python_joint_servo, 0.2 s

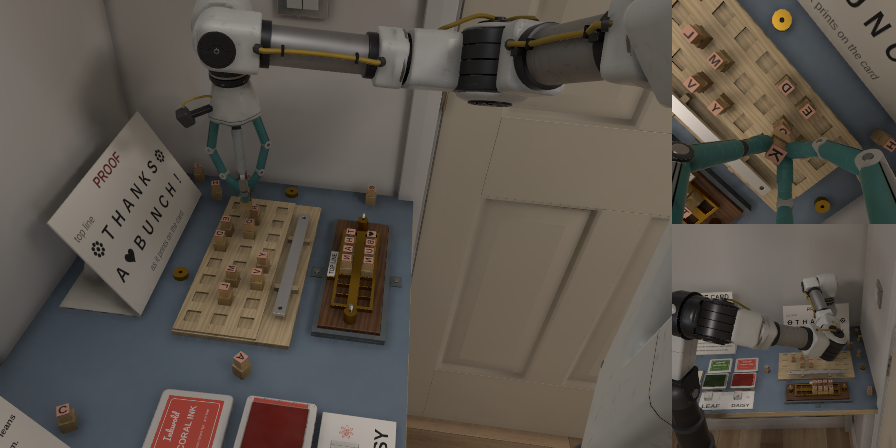R joints 49 41 -52 87 59 -98 83, 609 -330 117, -2 -4 -100, 65 -76 1, 9, tips 0 -19 200, 5 4 199, -5 4 199. Torso joints 489. Base. Camera 117 277 691, 35 -68 -64, -87 -49 5
arm.servo_j([0.857, 0.716, -0.910, 1.512, 1.021, -1.705, 1.450])
arm.gripper.move(0.009)
arm.move_thumb(0.000, -0.019, 0.200)
arm.move_index(0.005, 0.004, 0.199)
arm.move_middle(-0.005, 0.004, 0.199)
torso.move(0.489)
base.move(0.000, 0.000, 0.000)

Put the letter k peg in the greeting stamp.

arm.servo_j([0.858, 0.783, -0.969, 1.612, 1.071, -1.695, 0.987])
arm.gripper.move(0.000)
arm.move_thumb(0.000, -0.007, 0.196)
arm.move_index(-0.002, -0.005, 0.194)
arm.move_middle(0.000, -0.003, 0.197)
